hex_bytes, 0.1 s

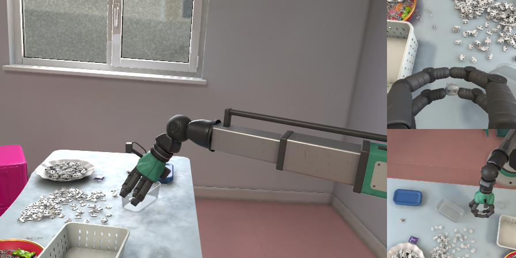R -149 457 930, -54 84 -3, -6 0 100, 0, tips 18 -9 131, 18 4 131, -18 17 130, -18 -17 130. Camera 553, 2 26 97, 100 -8 0

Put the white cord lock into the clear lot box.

8247FE7C47FF7E17FEFFF800800800800800800800800800800800800
